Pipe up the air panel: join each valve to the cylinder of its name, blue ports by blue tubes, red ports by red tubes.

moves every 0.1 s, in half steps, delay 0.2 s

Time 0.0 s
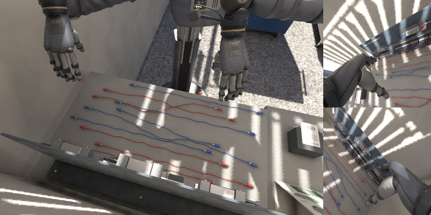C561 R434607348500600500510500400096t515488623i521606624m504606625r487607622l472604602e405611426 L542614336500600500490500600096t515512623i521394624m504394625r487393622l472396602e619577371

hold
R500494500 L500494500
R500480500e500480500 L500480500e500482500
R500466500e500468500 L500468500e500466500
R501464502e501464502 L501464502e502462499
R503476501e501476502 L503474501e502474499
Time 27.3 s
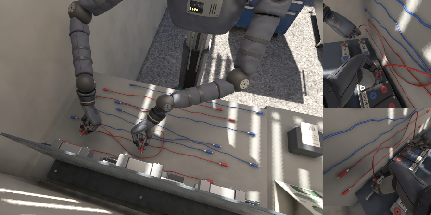C561 R411689324441555441579553470002t515535625i516559626m507545563r490542556l478542551e409619430 L471691308497565424598486484002t515465624i516441625m507455563r490457556l478458551e571645361

R481516460505484503500 L440518470504516499500i502515494e428430470
R486520456503490501500 L464520459e436446491
R492518461 L481516460
R497510478 L495510477
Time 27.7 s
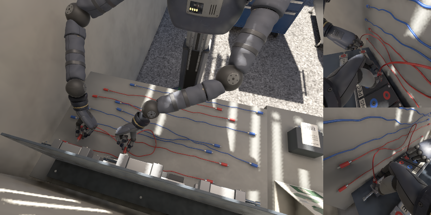C561 R407691318447557437581556482002t515535624i516559626m507545563r490542556l478542551e410619424 L457694305489566426595485472001t515465624i516442625m507455562r490457556l478458551e559634355

Lt502487496i502512496
R501498502500500500500 Lt501492498i501507498
Lt502494498i501505498
Lm500500501
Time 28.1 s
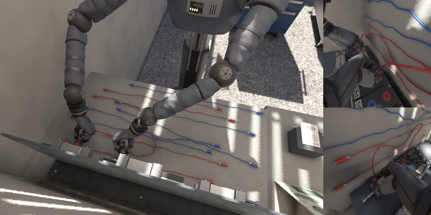C561 R407693314447557437581556483002t515535624i516559626m507545563r490542556l478542551e412621419 L456695301488567426595486472002t515465624i516441625m507455562r490457556l478458551e552629356

Lt501494498
hold
hold
R501498496500498500500t501511497i502490497m500500501l500500501 L499500498496500501500t501492498i501508498r500500501
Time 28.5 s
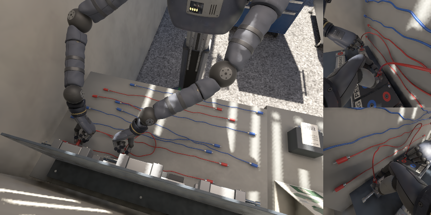C561 R406693314447557437581556483002t515535624i516559626m507545563r490542556l478542551e412621419 L456695301488567426595486472002t515465624i516441625m507455563r490457556l478458551e552629356

R498498488498494501500t501515495i502486495 L497502497492500500500t502488496i502512496
R498498486 Lr500501500
R496500489i502485495m500500499l501500500 L499500498t502487496i502512496r500500499
hold
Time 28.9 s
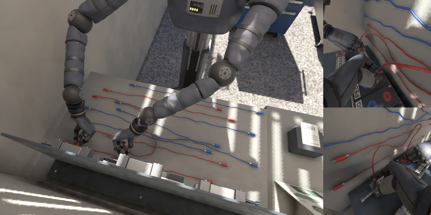C561 R406693312449556435581556485002t515536624i516559626m507545564r490543556l478542552e413622417 L455696300488564424595485472002t515465624i516441625m507455563r490457557l478458551e551630357

L501498497
R502498499
hold
hold
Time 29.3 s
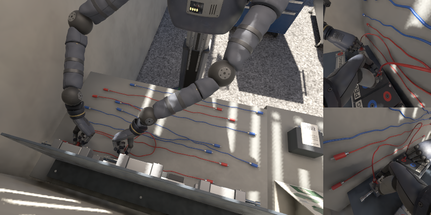C561 R406693311449556435581557485002t515536624i516559626m507545563r490543556l478542551e413622417 L456695300488564424595485472001t515464624i516441625m507455563r490457556l478458551e551629357

R501500504504500499500 L502500499500500508500
R502498508506500498500 L504500499503502518500
L506500498505502522500
R503498501 L504498501503502524500
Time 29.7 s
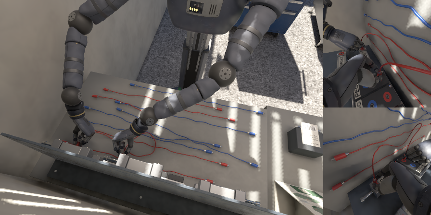C561 R406693312449558436582556486002t515536624i516559626m507545563r490543556l478542551e413621417 L455696300484564425595491472001t515464624i516441625m507455563r490457556l478458551e554631356

L504500501503502524500
L504500499503502522500
L501500497502502518500
L503500497502500514500
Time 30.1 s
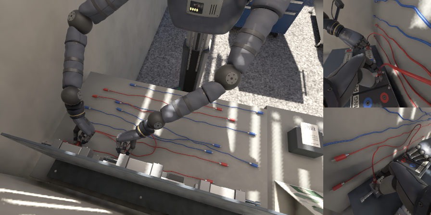C561 R406692312449558436582556486002t515536624i516559626m507545563r490543556l478542551e413621417 L456695300473563427595506470001t515464624i516441625m507455563r490457556l478458551e558634356

R501500496 L501500496503500510500
R499500490 L498500492
R498500488 L496500489500502500500
R498500488500498500500 L500500487
